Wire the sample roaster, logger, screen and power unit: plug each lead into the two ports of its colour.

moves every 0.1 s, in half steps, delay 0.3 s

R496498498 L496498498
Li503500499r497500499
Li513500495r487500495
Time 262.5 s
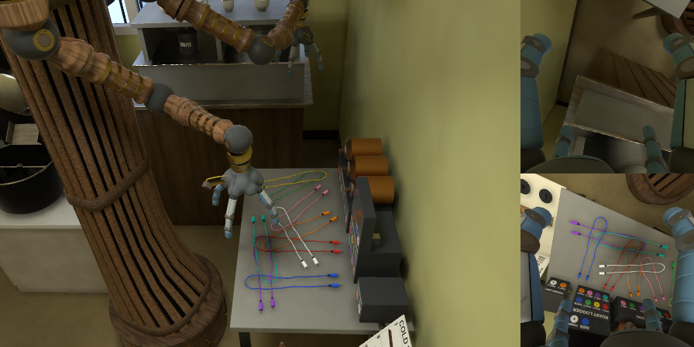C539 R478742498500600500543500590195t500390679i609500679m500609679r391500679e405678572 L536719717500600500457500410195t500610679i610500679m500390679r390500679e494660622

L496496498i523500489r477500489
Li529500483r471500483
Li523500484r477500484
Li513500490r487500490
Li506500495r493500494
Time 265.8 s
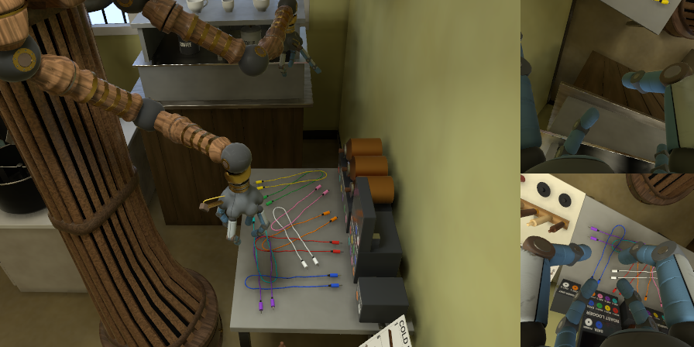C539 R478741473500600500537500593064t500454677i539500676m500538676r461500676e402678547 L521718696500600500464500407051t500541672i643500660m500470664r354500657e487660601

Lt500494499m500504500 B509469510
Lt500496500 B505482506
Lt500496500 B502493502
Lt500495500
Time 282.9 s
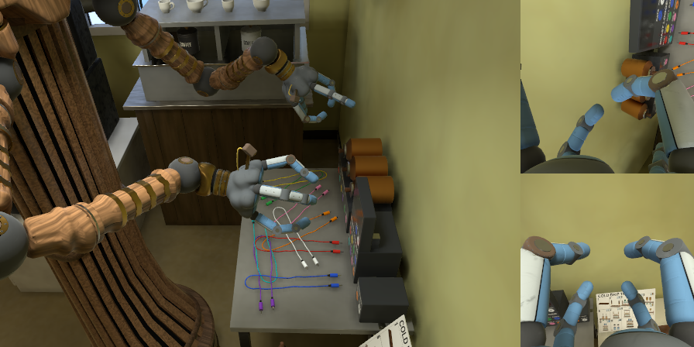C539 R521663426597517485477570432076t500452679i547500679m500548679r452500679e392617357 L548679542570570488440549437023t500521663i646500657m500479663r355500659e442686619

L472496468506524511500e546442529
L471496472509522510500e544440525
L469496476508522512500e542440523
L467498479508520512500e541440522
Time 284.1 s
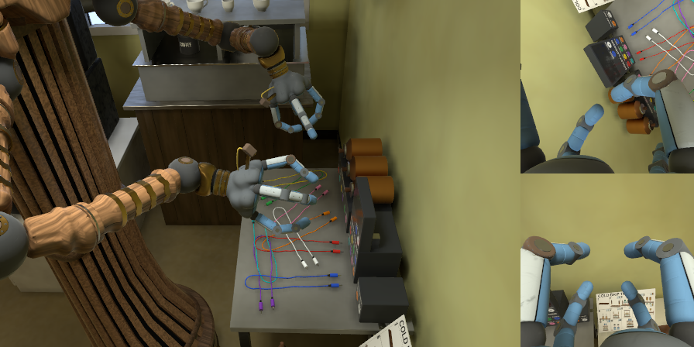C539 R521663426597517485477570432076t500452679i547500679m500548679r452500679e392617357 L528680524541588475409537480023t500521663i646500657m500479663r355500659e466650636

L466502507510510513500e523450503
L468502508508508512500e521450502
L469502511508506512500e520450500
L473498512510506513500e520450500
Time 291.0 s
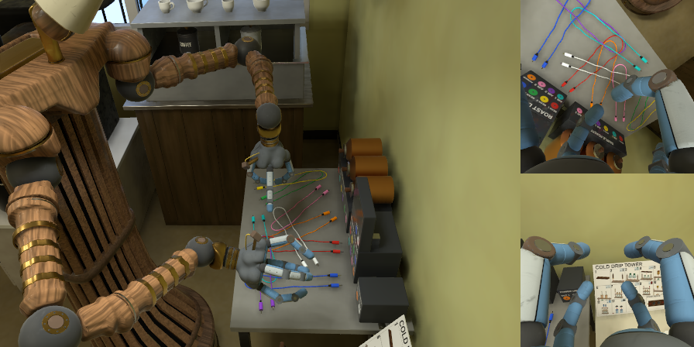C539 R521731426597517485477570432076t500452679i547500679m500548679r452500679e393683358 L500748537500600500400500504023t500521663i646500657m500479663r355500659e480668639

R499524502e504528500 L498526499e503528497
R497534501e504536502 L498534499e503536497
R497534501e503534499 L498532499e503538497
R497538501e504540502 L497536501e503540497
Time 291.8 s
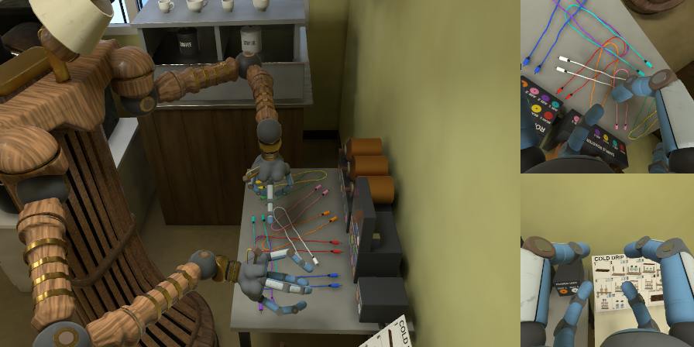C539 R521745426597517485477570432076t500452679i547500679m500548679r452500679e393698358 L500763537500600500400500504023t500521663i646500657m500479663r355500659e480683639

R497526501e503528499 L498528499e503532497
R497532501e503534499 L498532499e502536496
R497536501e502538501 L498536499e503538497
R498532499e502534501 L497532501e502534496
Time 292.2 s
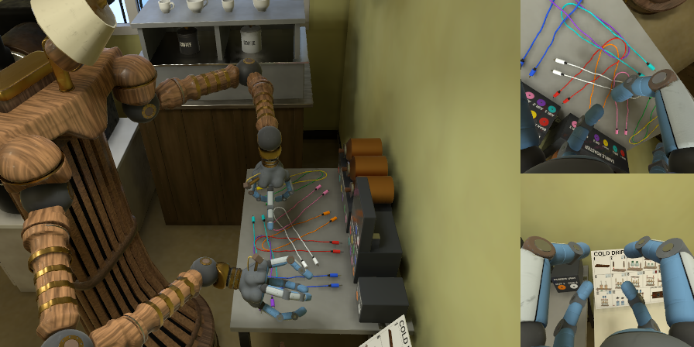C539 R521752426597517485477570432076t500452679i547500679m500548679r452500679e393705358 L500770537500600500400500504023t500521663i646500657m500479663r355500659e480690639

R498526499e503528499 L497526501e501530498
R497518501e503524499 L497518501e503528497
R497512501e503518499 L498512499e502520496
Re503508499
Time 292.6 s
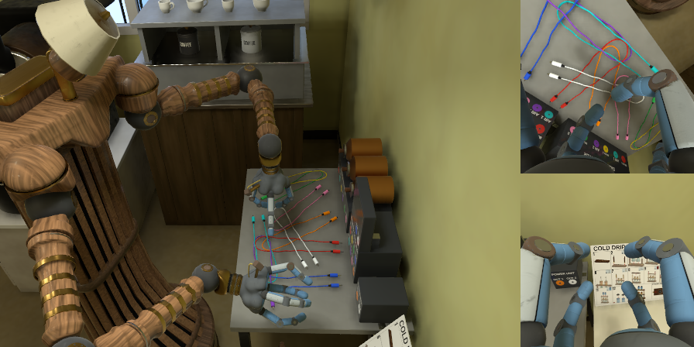C539 R521760426597517485477570432076t500452679i547500679m500548679r452500679e393712358 L500777537500600500400500504023t500521663i646500657m500479663r355500659e480697639

hold
L497500501
hold
hold
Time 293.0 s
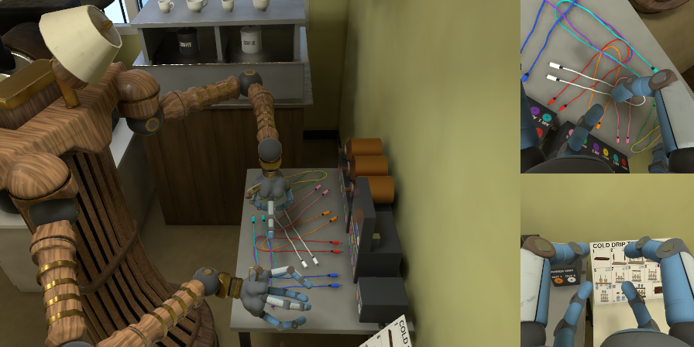C539 R521763426597517485477570432076t500452679i547500679m500548679r452500679e393716357 L500780537500600500400500504023t500521663i646500657m500479663r355500659e480701639

R497500501
R497506501 L497506501
R497520501e502520501 L497520501e502520496
R497536501e502536501 L498534499e502534496
R498542499e502544501 L498542499e502544496
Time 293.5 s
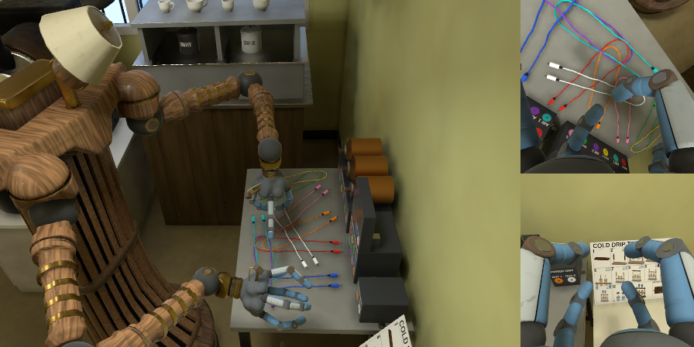C539 R521763426597517485477570432076t500452679i547500679m500548679r452500679e393716358 L500780537500600500400500504023t500521663i646500657m500479663r355500659e480701639

R498538499e502540501 L498538499e501542498
R497526501e503530499 L497526501e501532498
Re503514499
hold
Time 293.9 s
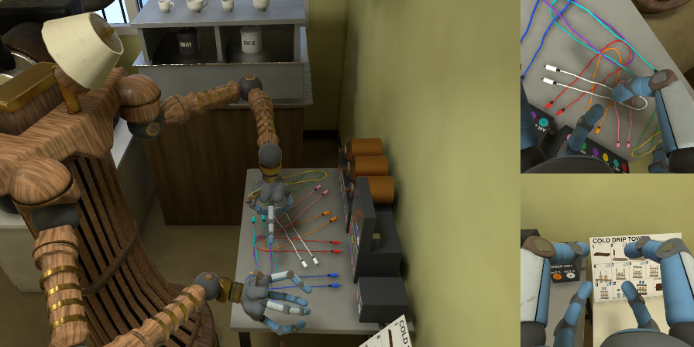C539 R521770426597517485477570432076t500452679i547500679m500548679r452500679e393723358 L500787537500600500400500504023t500521663i646500657m500479663r355500659e480707639

hold
hold
hold
R495506522499494502500 L493502491500510500500
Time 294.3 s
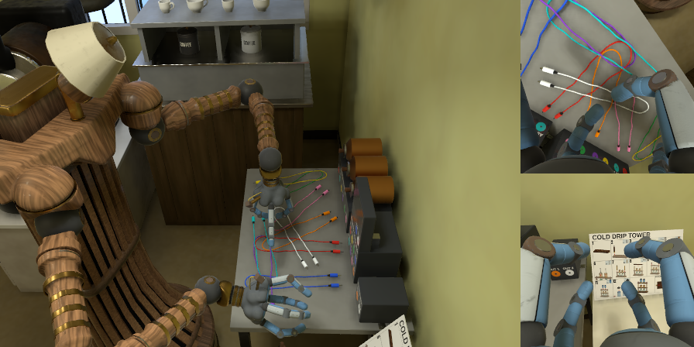C539 R521773426597517485477570432076t500452679i547500679m500548679r452500679e393726358 L500791537500600500400500504023t500521663i646500657m500479663r355500659e480711639

R491512546499488502500 L485504480500522500500
R486516562498486499500 L479508469500540500500
R485516565500484500500 L473510462500556500500
R484516563500484500500 L472510459498564499500e522498464
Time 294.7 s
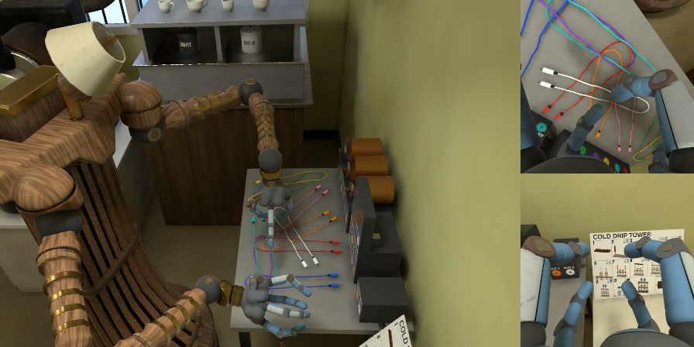C539 R521774428598518487478570432076t500452679i547500679m500548679r452500679e394726358 L500791536500600500400500507023t500521663i646500657m500479663r355500659e480711638

R484512552500486500500 L473508462498568499500
R488506532 L474506465500570500500
L478506466500568500500
L477508468500568500500e518496462
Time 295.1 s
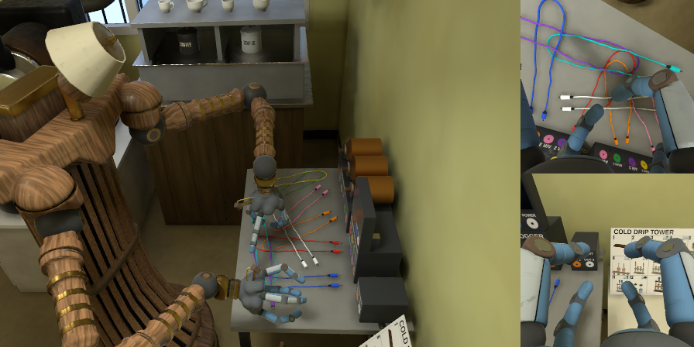C539 R518778442598518498486569429076t500452679i547500679m500548679r452500679e397729360 L495793528500600500410500544023t500521663i646500657m500479663r355500659e484712632

L479508469500568500500
L480506470500568500500
L480508472500568500500
L480506472498568499500e513494469
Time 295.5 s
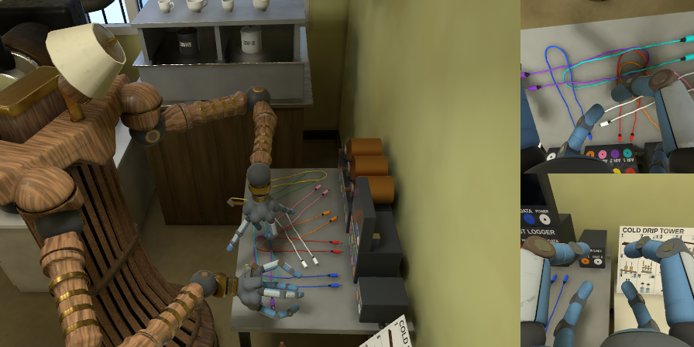C539 R517779446598518501488569429076t500452679i547500679m500548679r452500679e398730360 L490795521500600500445500583023t500521663i646500657m500479663r355500659e489711624

L480506472498568499500
L479506473500568500500
L480506472500568500500
L480506472500568500500e512498466
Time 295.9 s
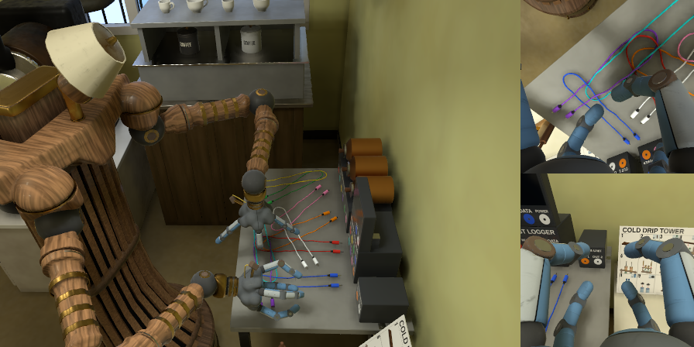C539 R517779446598518501488569429076t500452679i547500679m500548679r452500679e398730360 L486797514500600500494500600023t500521663i646500657m500479663r355500659e492711617

L478508471500570500500e513492460
L478508471500570500500
L479508469498568499500
L479508469498568499500
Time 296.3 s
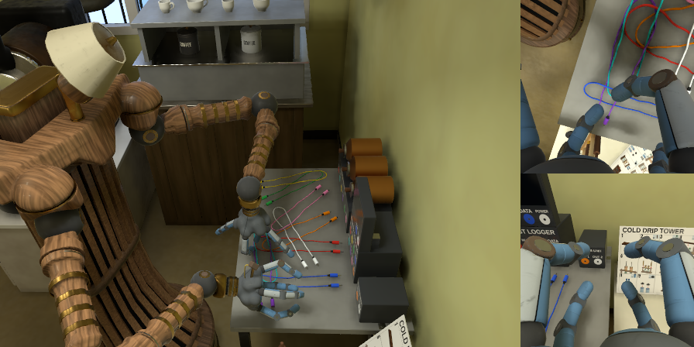C539 R517779446598518501488569429076t500452679i547500679m500548679r452500679e398730360 L482798508500600500545500589023t500521663i646500657m500479663r355500659e494710610

L477510468500568500500e510502456
L474514465500568500500e511500450
L473520462498566499500e509504449
L474534460498558499500
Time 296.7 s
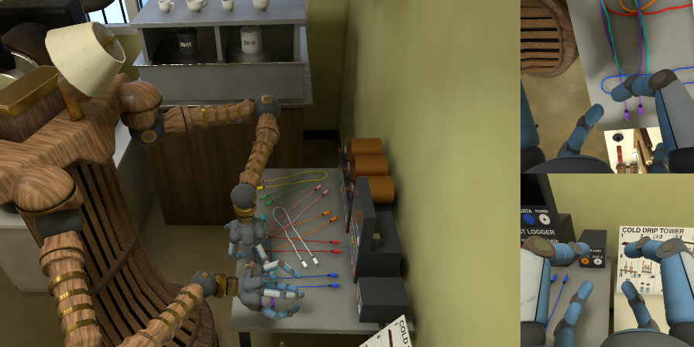C539 R517779446598518501488569429076t500452679i547500679m500548679r452500679e398730360 L478801501500600500584500553023t500521663i646500657m500479663r355500659e497710601

L475544463500546500500
L482544477500526500500
L493534491
L497518501
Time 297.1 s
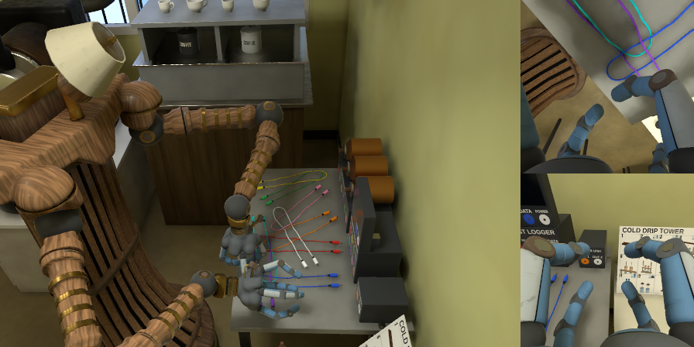C539 R517778445598518501488569429076t500452679i547500679m500548679r452500679e398730361 L473806492500600500600500507023t500521663i646500657m500479663r355500659e499711590

L498504504
hold
hold
hold
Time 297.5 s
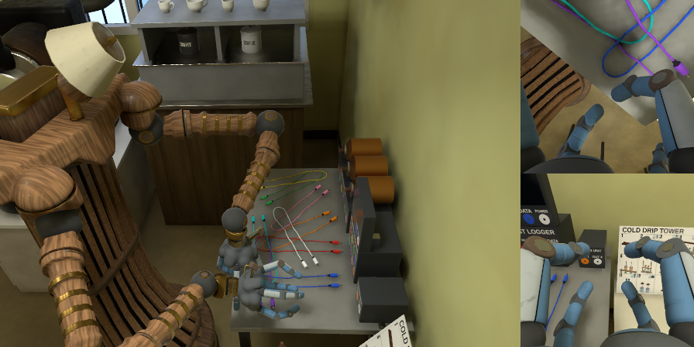C539 R517779445598518501488569429076t500452679i547500679m500548679r452500679e398730360 L470813489500600500600500495023t500521663i646500657m500479663r355500659e499716585

hold
L501500503
R500498504
hold
L498498504
hold
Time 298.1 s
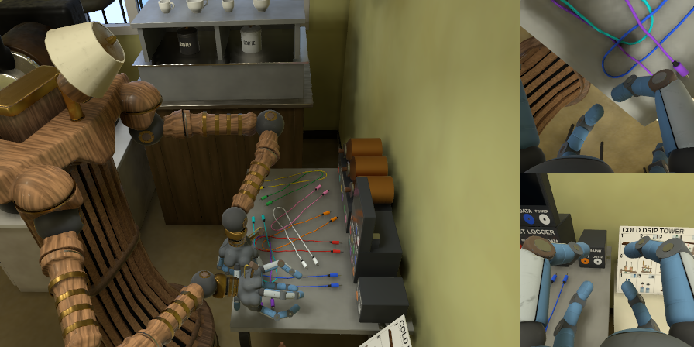C539 R517779445598518501488569429076t500452679i547500679m500548679r452500679e398730360 L471814489500600500600500495023t500521663i646500657m500479663r355500659e499716585

hold
L500508504500504500500t500498500m500501500
L503520508500510500500t500497498i498500502m500504497r500500499
L504536511500524500500t500498500i500500501m500502500r499500499
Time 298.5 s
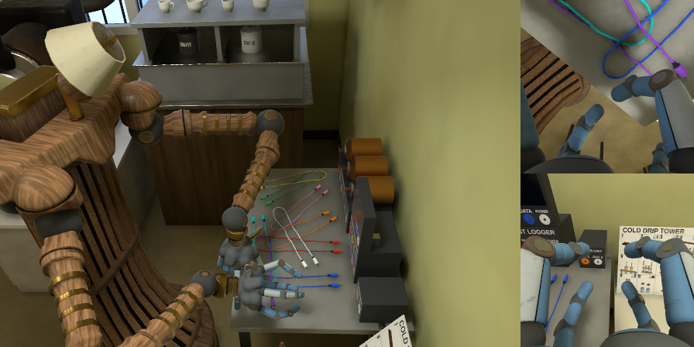C539 R517779446598518501488569429076t500452679i547500679m500548679r452500679e398730361 L471814489500600500600500496023t500521663i646500657m500479663r355500659e499716586

L505548513499534497500t500499499m500503498e499512502
L503548512499530497500t500496498i496500503m500507496r500500499
L503542508500520500500t500499500i500500499m500501500r497500497
L500534504500510500500t500497499i499500500m500504498r499500499
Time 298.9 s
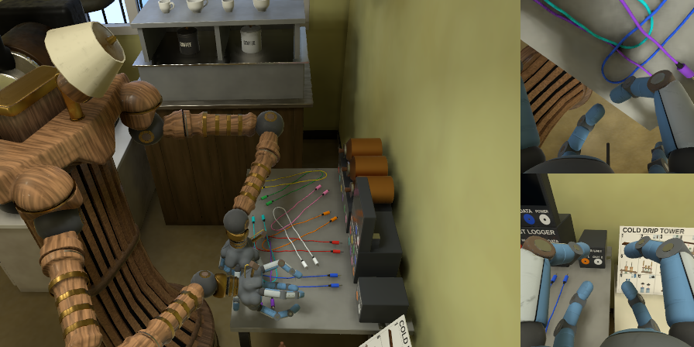C539 R517779446598518501488569429076t500452679i547500679m500548679r452500679e398730361 L472818490500600500599500486018t500519662i646500658m500481662r358500661e499718586

L498526504t500501502i506500495m500498503r494500495
L499518502t500499500i505500496m500502500r495500496
L499514502t500502501i506500494m500497502r495500495
L497510501t500501501i504500496m500498502
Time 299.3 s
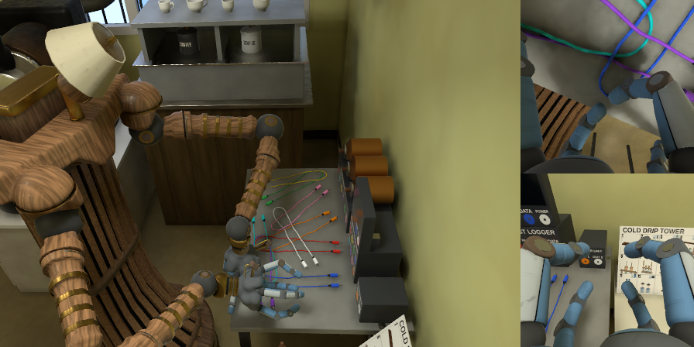C539 R517779446598518501488569429076t500452679i547500679m500548679r452500679e398730361 L473828492500600500595500470012t500517661i640500663m500485660r360500663e499721586

L498508504
Lm500498502
Lt500499500i497500503m500502499r502500502
Lt500497498i493500506m500506496r506500505
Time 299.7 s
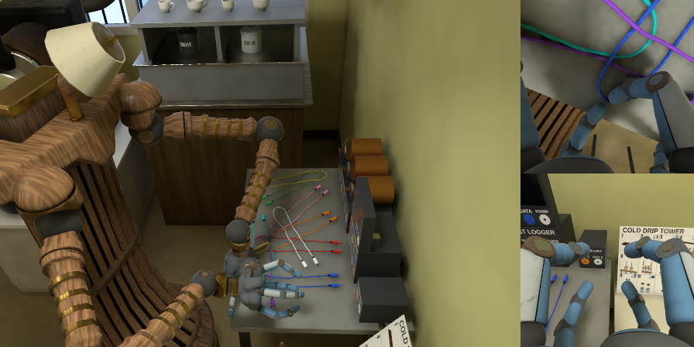C539 R517778446598518501488569429076t500452679i547500679m500548679r452500679e398730361 L473831492501600500595499470012t500516661i645500658m500485661r355500659e499723585

Lt500496497m500508495r508500506
Lt500497499i493500506m500506497r508500506
L497500503t500504504i501500500m500493505r497500497
L497498503r496500497
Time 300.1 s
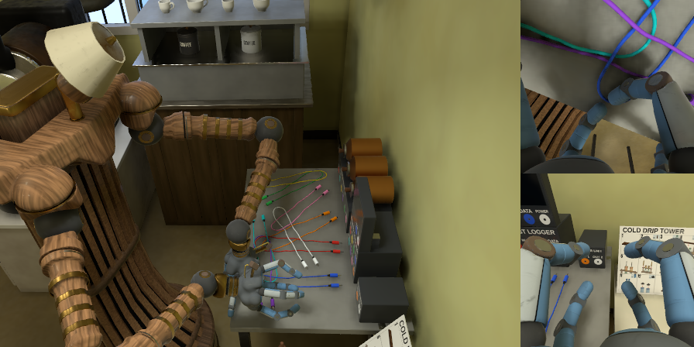C539 R517779446598518501488569429076t500452679i547500679m500548679r452500679e398730361 L473831492501600500595499470008t500515660i646500658m500487659r356500659e499723586

L499498502
hold
Lt500503503m500497503
Lm500497503r501500501
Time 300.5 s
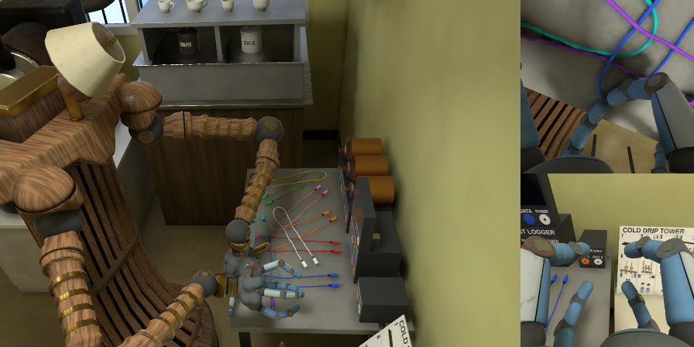C539 R517779446598518501488569429076t500452679i547500679m500548679r452500679e398730361 L472831492501600500595499470008t500515660i646500657m500487660r356500658e499723585

Lt500500502m500500502
Lt500496501m500503501
Lm500504501
Lt500496501m500504501
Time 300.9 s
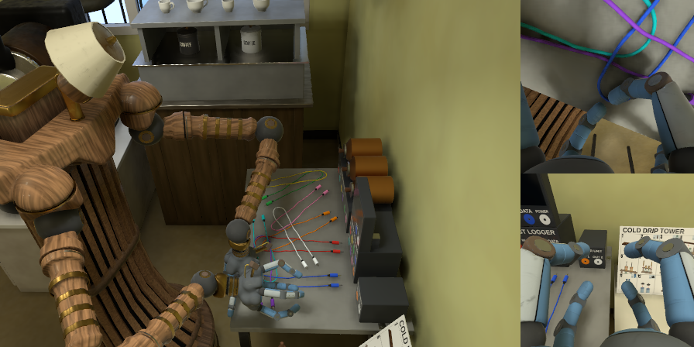C539 R517779446598518501488569429076t500452679i547500679m500548679r452500679e398730361 L473830492501600500595499470012t500516662i646500657m500485662r353500657e499723586

Lt500496501m500504501
Lt500496501m500504501
Lt500496501m500504501
Lt500495500m500505501
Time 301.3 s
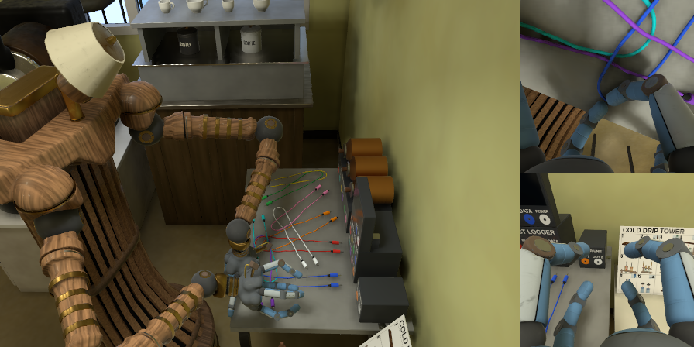C539 R517779446598518501488569429076t500452679i547500679m500548679r452500679e398730361 L473830492501600500595499470004t500512662i646500657m500488662r354500658e499723586

Lt500499499m500501499
Lt500489491i496500503m500516487r504500503
Lt500480481i493500506m500529471r507500506
Lt500474474i492500506m500537459r508500506
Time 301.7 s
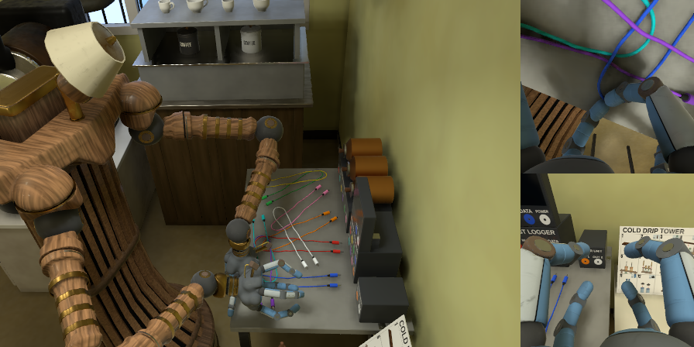C539 R517779446598518501488569429076t500452679i547500679m500548679r452500679e398730361 L473830492501600500595499470000t500508664i646500657m500491664r354500658e499723586

L497502503i492500506r508500506
L492496503m500536460r508500506
L483486504i492500506r508500506
L462480503i492500506r508500505
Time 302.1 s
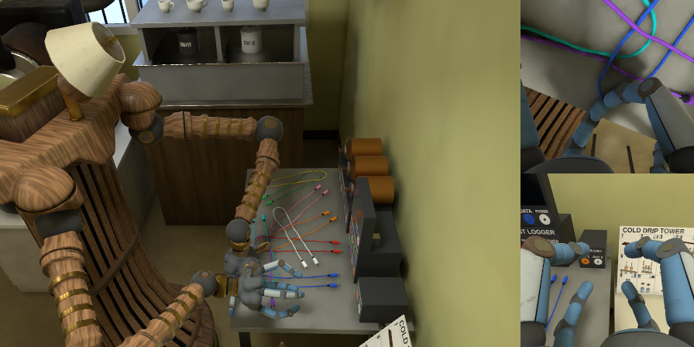C539 R517779446598518501488569429076t500452679i547500679m500548679r452500679e398730361 L473830492501600500595499470000t500507663i643500660m500491663r360500662e499723586

L442478503i492500505r508500505e501498487
L426488505i492500505r508500505e501506478
L420502504i492500505r508500505e500516474
L417510506i493500504r509500505e498524469
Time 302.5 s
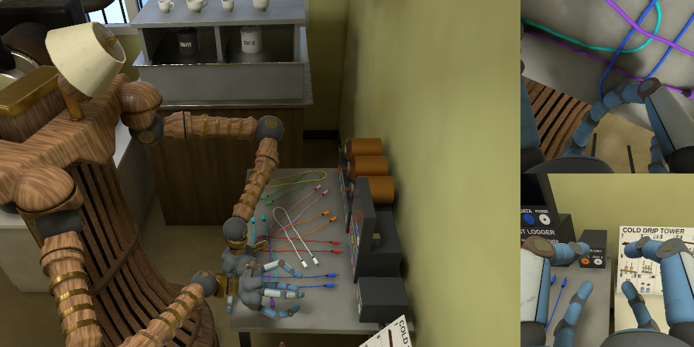C539 R517779446598518501488569429076t500452679i547500679m500548679r452500679e398730361 L469828492501600500595499470000t500507663i635500666m500492663r369500669e499722585

L417508506i493500504e498526469
L423498506i493500504r505500502e498520469
L430488505i494500503r504500501
L450484505i494500503
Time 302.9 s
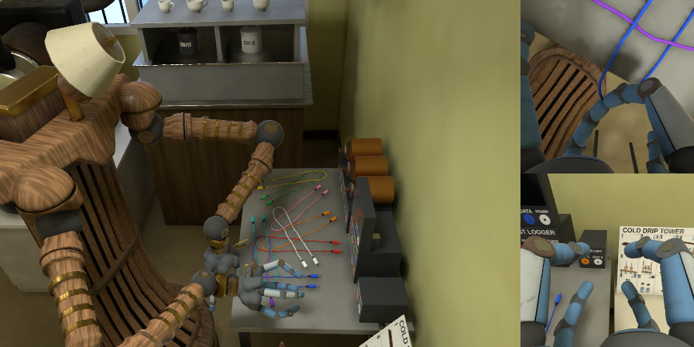C539 R517778446598518501488569429076t500452679i547500679m500548679r452500679e398730361 L452827493501600500595499470000t500507663i626500671m500492663r378500674e499725580

L470488504
L486492503
hold
hold
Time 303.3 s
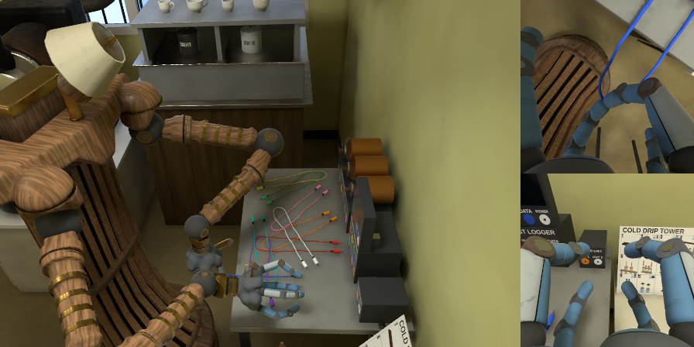C539 R517779446598518501488569429076t500452679i547500679m500548679r452500679e398730361 L438826493501600500595499470000t500507663i618500675m500492663r384500677e498729573

hold
L499500502t500480478i502500499m500532465r497500499
Lt500497490i513500494m500512484r485500493
Lt500517499i522500487m500487497r481500490
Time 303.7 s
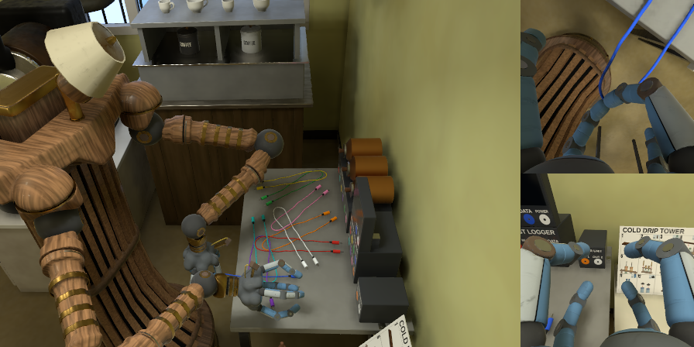C539 R517779446598518501488569429076t500452679i547500679m500548679r452500679e398730361 L436825494501600500595499470000t500507663i616500676m500492663r385500677e498729572

Lt500524501i521500487m500476501r479500486
Lt500525504i516500489m499472504r484500489
Lt500512502i511500491m500484504r487500490
Lt500502500
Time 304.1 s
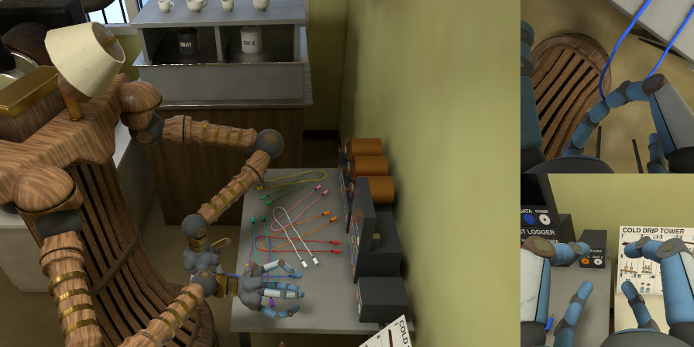C539 R517779446598518501488569429076t500452679i547500679m500548679r452500679e398730361 L436825493500600500595500470007t500515660i632500668m500489657r369500669e498729572

Lm500500501
L499494502m500501500
L499484502
L499466502
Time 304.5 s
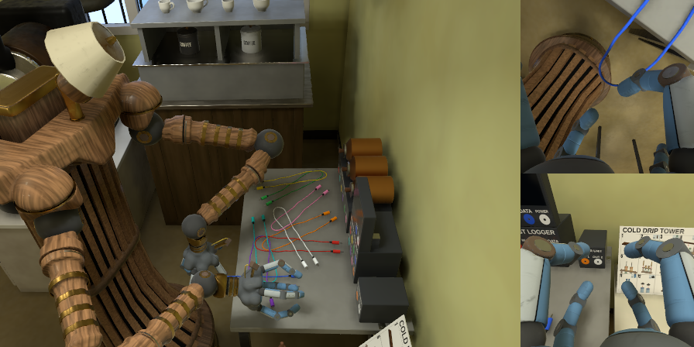C539 R517779446598518501488569429076t500452679i547500679m500548679r452500679e398730361 L436825493500600500595500470046t500533663i645500658m500467663r354500657e498729572

L499448502
L497446501
L497460503
L499478502
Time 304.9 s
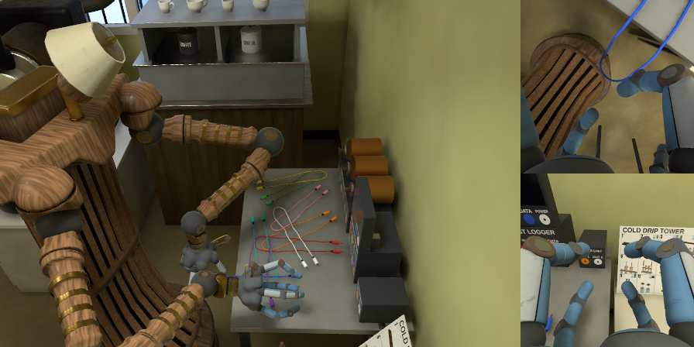C539 R517779446598518501488569429076t500452679i547500679m500548679r452500679e398730361 L436820493501600500595499470044t500532663i646500657m500468663r354500657e499727572

L499492502
hold
hold
R497496501 L512498503500498500500t500497500m500505500
